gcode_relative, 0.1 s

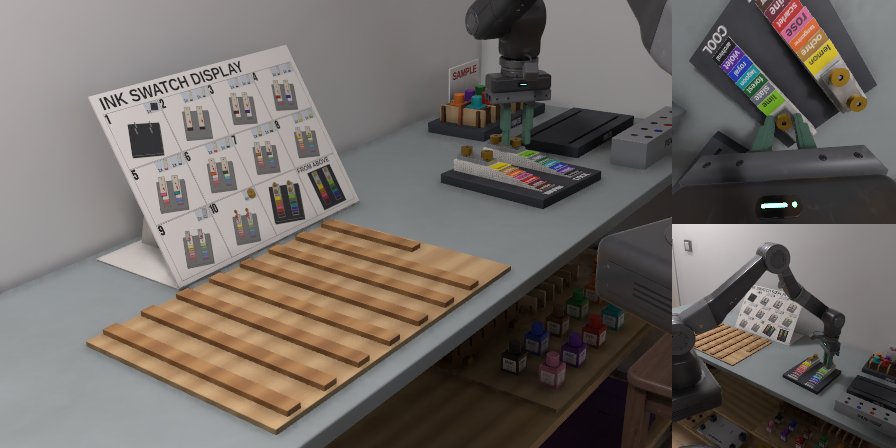R 668 -147 65, 0 1 -100, 35 94 0, 27. Base. Camera -626 911 566, 82 -43 -37, -48 -88 -4

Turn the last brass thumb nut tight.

G91 G1 X0.0 Y0.0 Z0.0 A0.0 B0.0 C0.0 S0.3
